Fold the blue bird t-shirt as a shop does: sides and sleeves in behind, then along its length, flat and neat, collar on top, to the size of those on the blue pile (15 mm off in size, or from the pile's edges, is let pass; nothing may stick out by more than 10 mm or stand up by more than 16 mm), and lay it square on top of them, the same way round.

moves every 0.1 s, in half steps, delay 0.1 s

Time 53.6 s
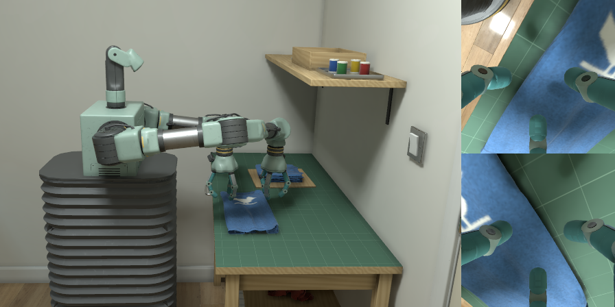C516 R539649646497600500560502420053t500465647i530517647m470517647e500579589 L496649641504600500539498592054t500535646i531483646m470483646e489604709

R498526500 L498526500
R498530500 L498530500
R498530500 L498530500
R498530498 L498530500
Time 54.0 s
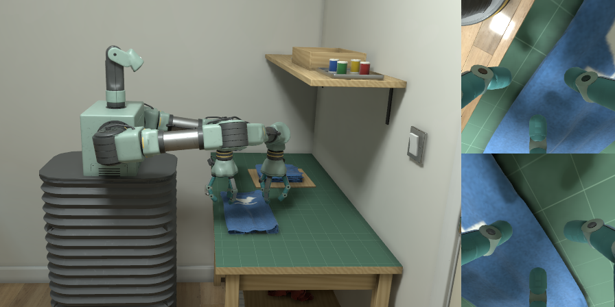C516 R539655646496600500560502420053t500465647i530517647m470517647e501582590 L496655641503600500539498592054t500535646i531483646m470483646e488607709

R498530498 L496530499
R498526498 L498526500
R498520500 L498520500
R498512500 L498510500
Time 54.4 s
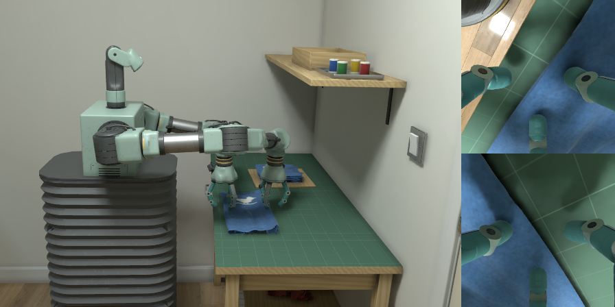C516 R539660646496600500560502420053t500465647i530517647m470517647e501586590 L496660641503600500539498592054t500535646i531483646m470483646e488611710

L498504500
hold
hold
hold
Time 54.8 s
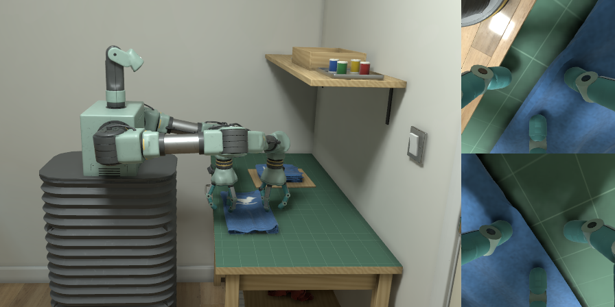C516 R539661646496600500560502420053t500465647i530517647m470517647e501586590 L496661641503600500539498592054t500535646i531483646m470483646e488611710

R496498499 L498498500
R496502499 L498502500
R496504499 L498504500
R498506500 L498506500
R498506500 L498506500
R498508500 L498506500
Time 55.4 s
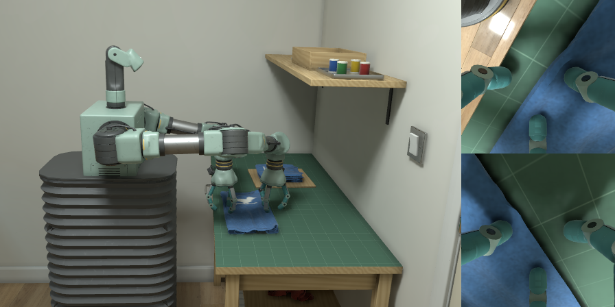C516 R539662646496600500560502420053t500465647i530517647m470517647e501587590 L496662641503600500539498592054t500535646i531483646m470482646e487612710

R496506499 L498506500
R496506499 L498506500
Rt500500499
Rm499500500 Lt500499500
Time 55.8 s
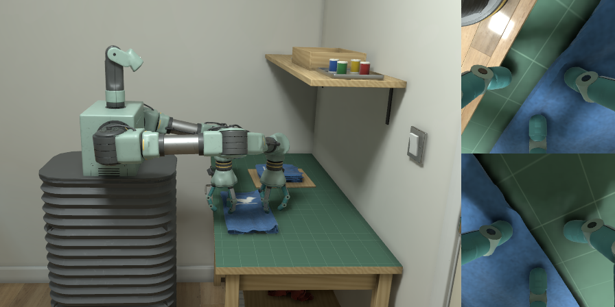C516 R539663646497600500560502420053t500465646i530517647m470517646e501587590 L496662641504600500539498592054t500535646i531483646m470482646e487612710

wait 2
Lm499500501
Rm499500501
Rt500500501
Ri500501500
R496504497500500498500t500504501i495498500m503498501 L500506500t500495500i496502500m504503500
Rt500505500m504498500 L500506500499500504500
R494504497501500496500t500505500i495497500 L502504500
R494506499501500496500t500506500i495497500m504497500 L502504500501500506500t500496500i496502500m503503500
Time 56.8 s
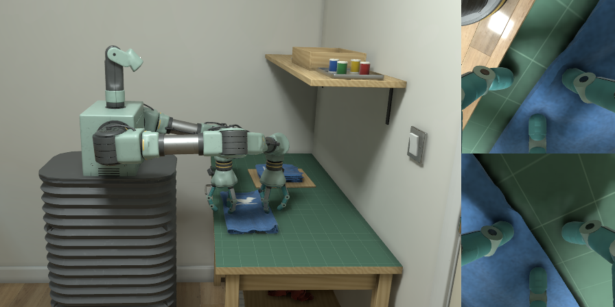C516 R539662646497600500560502420047t500468647i526516647m472516646e501587589 L497662641504600500539498592047t500531646i528484646m473484646e487612710

R494504499t500505500i495497500m504498500 Lt500496500i496502500m503502500
R494504497t500505500i495497500m503497500 L502506500t500496500
R494504497498500498500t500505500i495497500m503498501 Lt500496500i496502500m503502500
R494506497t500505500i495497500m503498501 L500504502t500496500i496502500
